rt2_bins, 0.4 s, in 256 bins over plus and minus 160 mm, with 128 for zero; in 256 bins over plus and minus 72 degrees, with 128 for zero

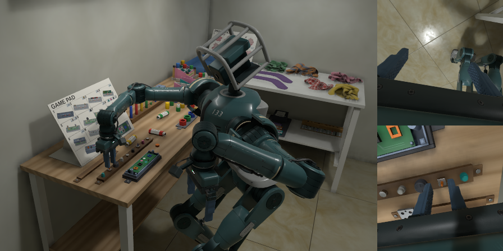R 507 -127 55, -1 0 -100, 72 69 -1, 28. L 352 432 237, 0 0 -100, 0 -100 0, 110. Base. Camera 680 1098 838, -35 -82 -44, -93 37 5

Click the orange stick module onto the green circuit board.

0 132 128 120 128 128 128 190 128 128 128 128 128 128 0 128 128 128
